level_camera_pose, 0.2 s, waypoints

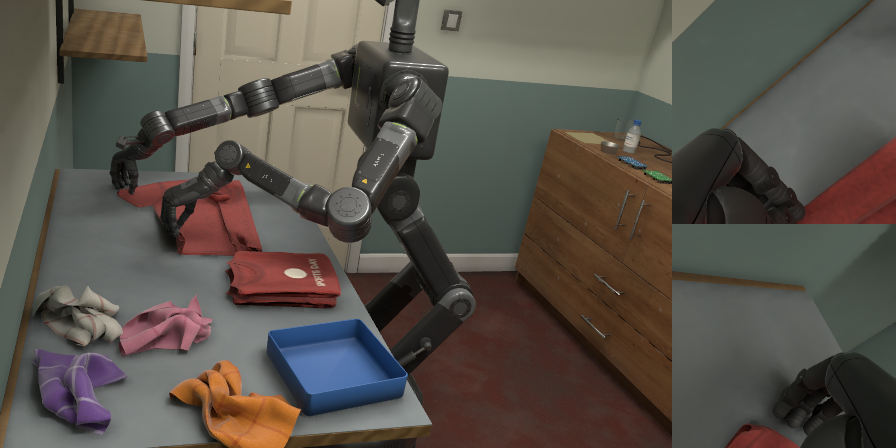R -487 766 1838, 0 100 0, -82 0 57, 34, tips 15 22 124, 21 72 126, 4 71 126, -13 72 122, -28 74 109. L -283 721 1521, -9 100 -2, 97 9 23, 0, tips 12 -47 122, 21 -47 125, 2 -51 127, -13 -47 121, -28 -49 110. Base. Camera 784, 5 40 92, 99 -13 0
R378692709500600500418500557034t500500500i500500500m500500500r500500500l500500500 L429680630491600498597509523000t500500500i500500500m500500500r500500500l500500500 B500500500

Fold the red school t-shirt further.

R378693710500600500418500557035m499500500r500499500 Lt508466479i497519490m503515492
